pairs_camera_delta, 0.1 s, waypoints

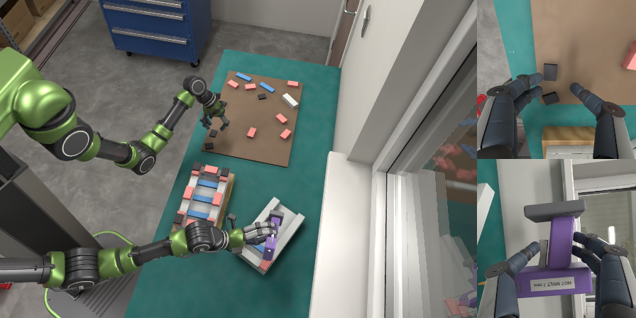R 103 235 1141, 98 -15 10, 1 -54 -84, 46, tips 0 -34 145, 12 32 147, -12 28 146. L -99 -140 1547, 0 54 84, 96 25 -16, 41, tips 0 30 145, 12 -29 146, -12 -29 147. Base. Camera 1302, 1 -54 -84

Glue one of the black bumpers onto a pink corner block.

R: position x=+0 y=+0 z=+0 rotation rx=-0.1 ry=+0.0 rz=+0.0 grip=-16 thumb thumb_x=+0 thumb_y=+6 thumb_z=-1 index index_x=+0 index_y=-3 index_z=-1 middle middle_x=+0 middle_y=-4 middle_z=-1 | L: position x=-15 y=+11 z=+30 rotation rx=+0.4 ry=-0.5 rz=-0.5 grip=+1 thumb thumb_x=+0 thumb_y=+0 thumb_z=+0 index index_x=+0 index_y=+0 index_z=+0 middle middle_x=+0 middle_y=+0 middle_z=+0 | base forward=+0 left=+0 turn_left=+0.0
